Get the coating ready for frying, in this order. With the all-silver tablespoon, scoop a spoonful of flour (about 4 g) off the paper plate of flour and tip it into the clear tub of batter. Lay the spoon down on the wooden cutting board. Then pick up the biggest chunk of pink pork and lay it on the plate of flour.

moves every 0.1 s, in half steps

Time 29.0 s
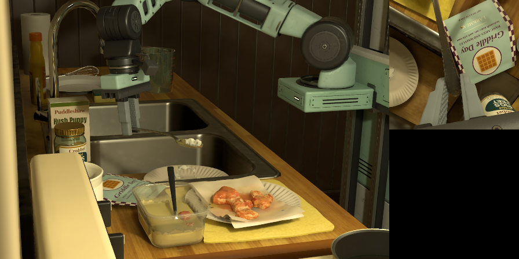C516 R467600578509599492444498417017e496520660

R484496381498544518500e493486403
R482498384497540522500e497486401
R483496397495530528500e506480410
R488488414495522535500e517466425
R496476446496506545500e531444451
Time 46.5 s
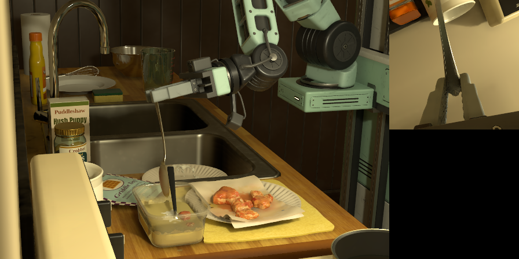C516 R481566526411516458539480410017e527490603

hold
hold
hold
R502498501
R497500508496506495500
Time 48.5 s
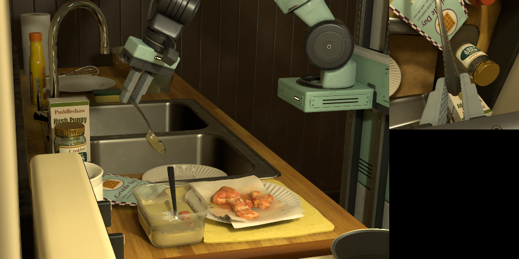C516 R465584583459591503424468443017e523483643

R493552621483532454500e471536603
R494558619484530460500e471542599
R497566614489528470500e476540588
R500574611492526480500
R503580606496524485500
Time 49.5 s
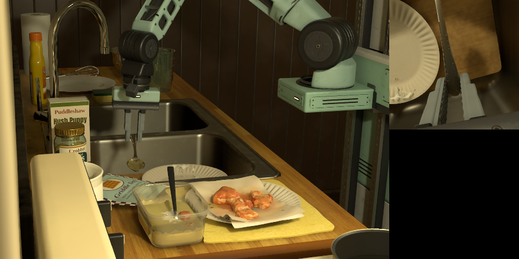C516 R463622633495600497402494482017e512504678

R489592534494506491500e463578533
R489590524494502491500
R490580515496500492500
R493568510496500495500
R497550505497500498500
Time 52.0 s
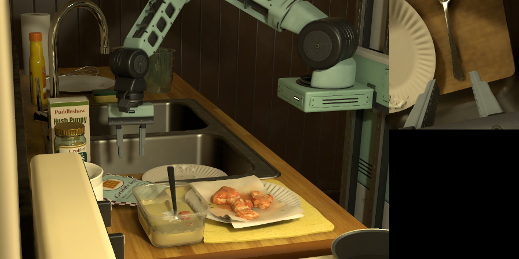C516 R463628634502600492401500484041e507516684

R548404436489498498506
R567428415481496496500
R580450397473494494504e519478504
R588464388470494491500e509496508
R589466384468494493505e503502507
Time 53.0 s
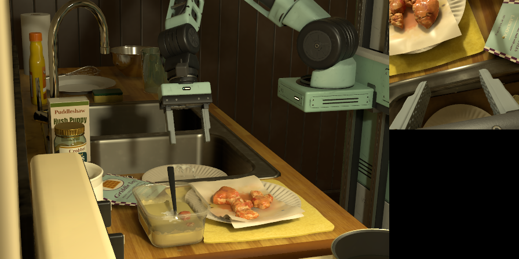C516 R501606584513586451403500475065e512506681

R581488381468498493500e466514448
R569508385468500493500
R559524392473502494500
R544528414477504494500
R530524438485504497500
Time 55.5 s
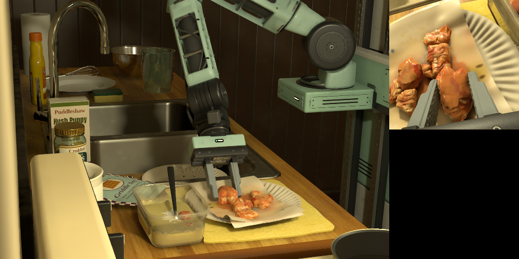C516 R518624550517571432403500476036e497513639

hold
hold
hold
R502496501
R501478506
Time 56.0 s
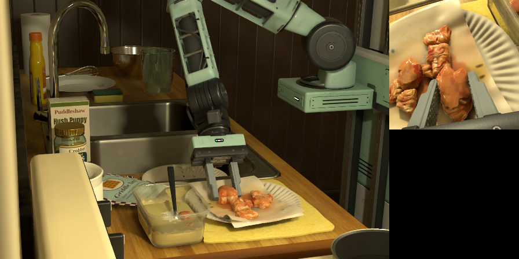C516 R518623550517571432403500476036e497513640

R500458510
R498442513
R498434513
R498440513
R498450511
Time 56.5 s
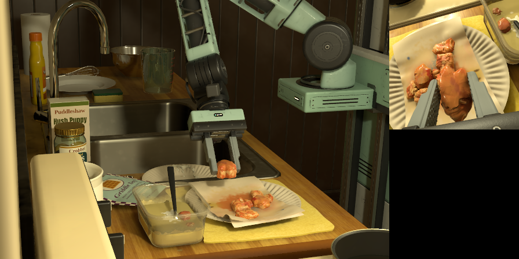C516 R517610553517571432403500476036e501507651

R501472506
R502486501
hold
hold
hold
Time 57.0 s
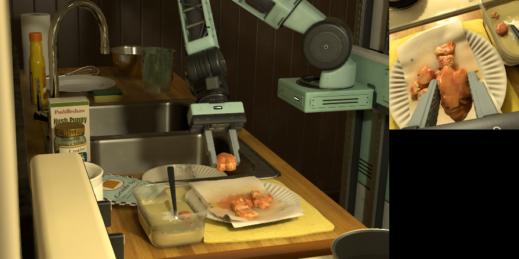C516 R517607553517571432403500476036e502507655

hold
R503500499
hold
R503500499
hold
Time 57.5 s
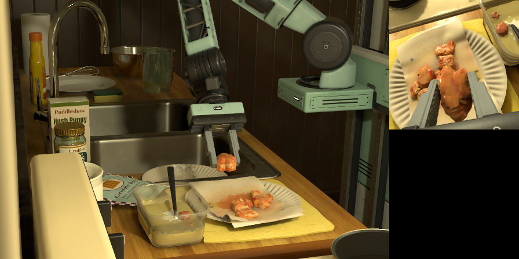C516 R517607553517571432403500476035e502507655

hold
R497502522498504499500
R491504549497506501500
R481506584497510501500
R475508604499514502500
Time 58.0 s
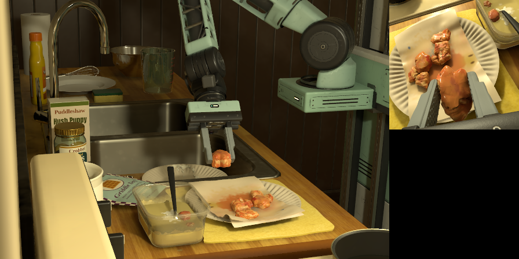C516 R514608565513570430402500481035e504508664

R472510619498516499500
R473512622498516499500
R472512623498516499500
R471512621500516500500e576560651
R473514622500516500500e592574650
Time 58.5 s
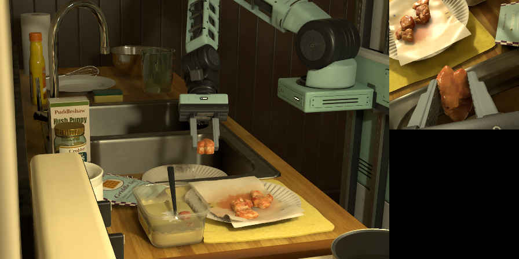C516 R507612595504569428400500495035e517517699

R472516619497514501500e602580635
R473530610497512501500e597582610
R475546597498510499500e581584584
R481564574500508500500e554582556
R487576559e535578538
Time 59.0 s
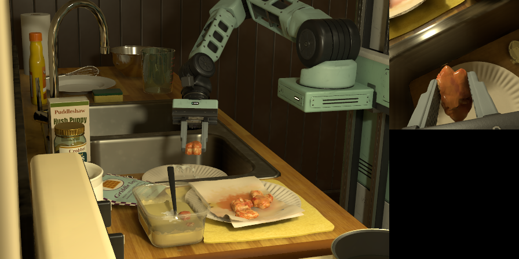C516 R501622619497568427400500504035e538538725

R490582547e520578523
R490582539e515574517
R493572529e508560510
R496558517e499546502
R500542507e496528499
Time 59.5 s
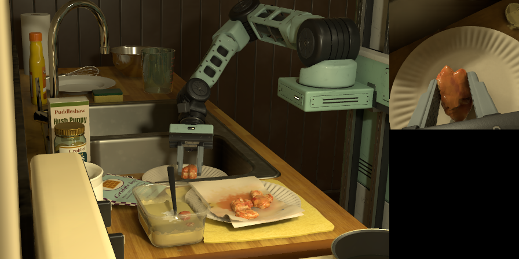C516 R499640626497568427400500504035e542555729

R502530501e493522500
R501516498e497510501
hold
hold
hold
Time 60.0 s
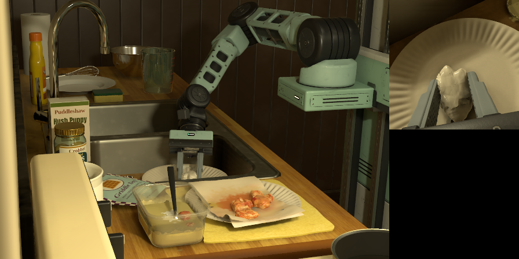C516 R499643626497568427400500504035e541558729

hold
hold
hold
R501496498
hold
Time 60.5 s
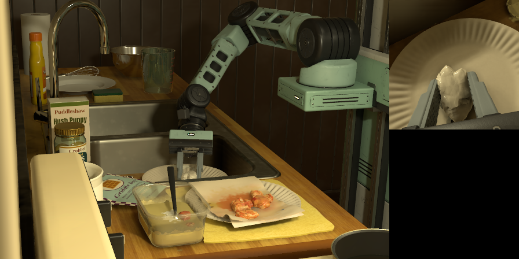C516 R499643626497568427400500504035e541558729

hold
R501498498
hold
hold
hold
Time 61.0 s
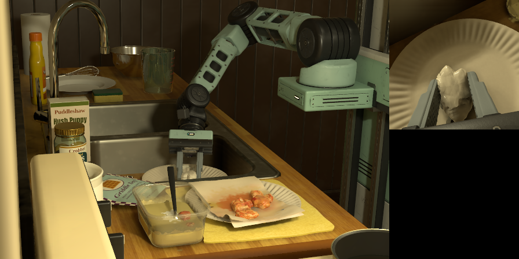C516 R498643626497568427400500504035e541557729

hold
hold
R501500498500500500528
hold
hold
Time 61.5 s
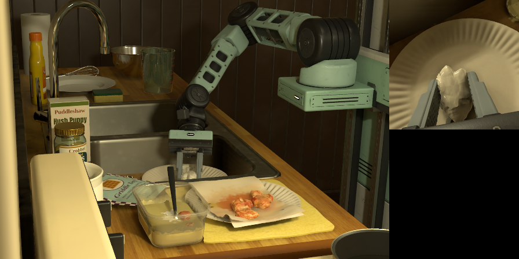C516 R498643626497568427400500504035e541558729

hold
hold
hold
R502486501
R502466504
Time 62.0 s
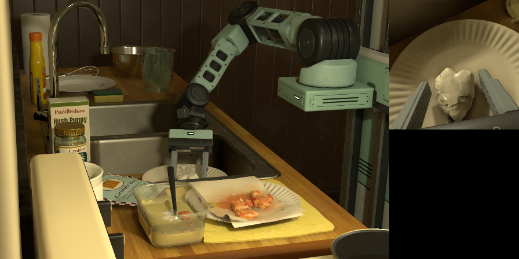C516 R498642627497568427400500504063e541557729

R503444507e520460509
R503428507e524456507
R500412507e534450511
R498398506e534446506
R498390506e539442507
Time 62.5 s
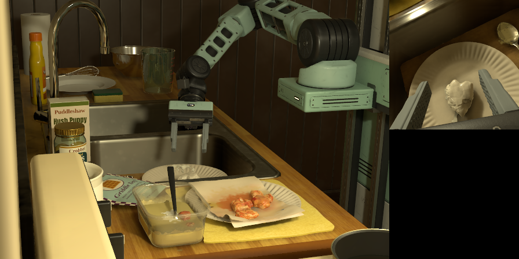C516 R498622629497568427400500504063e547546731

R498388506e540444505
R499402504e533454501
R499424502e524466500
R500454500e514484500
R501478498e508498503
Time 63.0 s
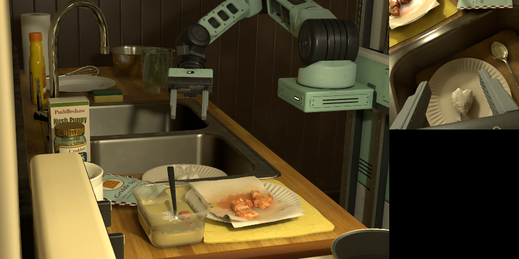C516 R498604630497568427400500504063e554535731

hold
R501498498
hold
hold
hold
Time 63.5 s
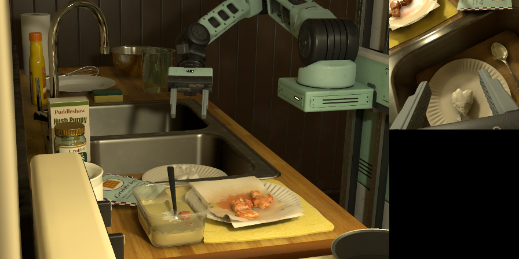C516 R497603630497568427400500504063e555535731

hold
hold
hold
hold
hold
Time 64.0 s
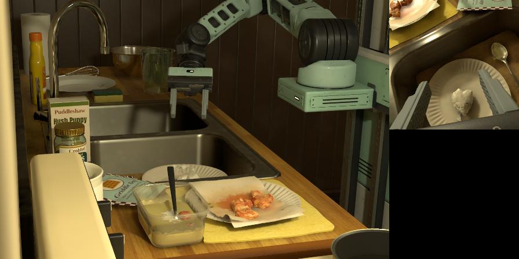C516 R497603630497568427400500504063e555535731

hold
hold
hold
hold
hold
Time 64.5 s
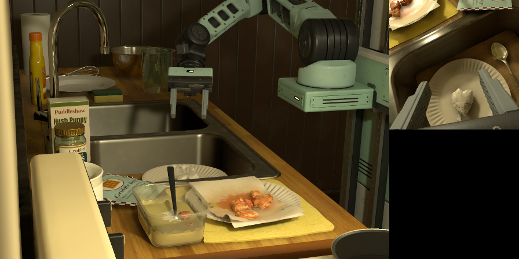C516 R497603630497568427400500504063e555535731

done
